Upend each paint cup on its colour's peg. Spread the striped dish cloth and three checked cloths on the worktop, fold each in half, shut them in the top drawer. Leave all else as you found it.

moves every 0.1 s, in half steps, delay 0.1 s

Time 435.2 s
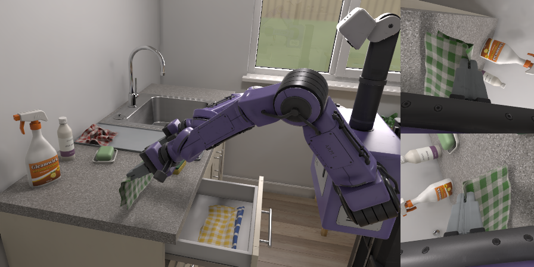C524 R464627500421559517558581488002e560596556 L454626454421559517443419512002e553546403

hold
hold
hold
hold
hold
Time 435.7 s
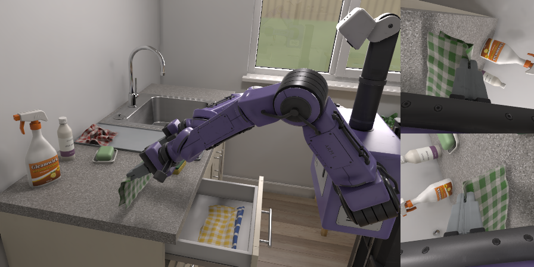C524 R464627500421559517558581488002e560596556 L454626454421559517443419512002e553546403

hold
hold
hold
hold
hold
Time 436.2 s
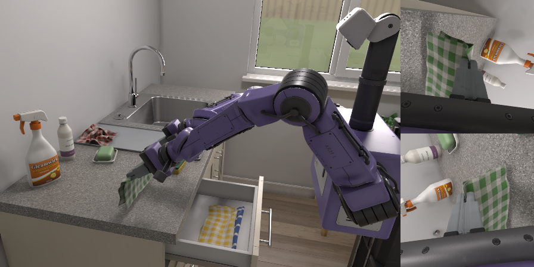C524 R464627500421559517558581488002e560596556 L454627454421559517443419512002e553546403

hold
hold
hold
hold
hold
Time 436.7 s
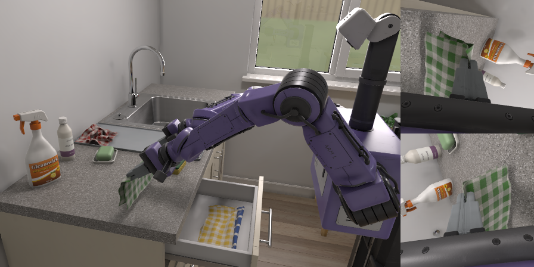C524 R464627500421559517558581488002e560596556 L454627454421559517443419512002e553546403

hold
hold
hold
hold
hold
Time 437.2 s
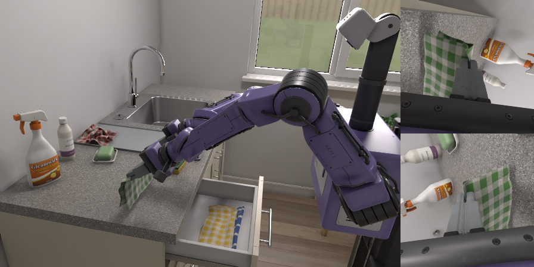C524 R464627500421559517558581488002e560596556 L454627454421559517443419512002e553546403

hold
hold
R500512500 L503514500501500501500
R501526499500500503500 L503528500500500503500
R501540499501500504500 L506542500501500504500
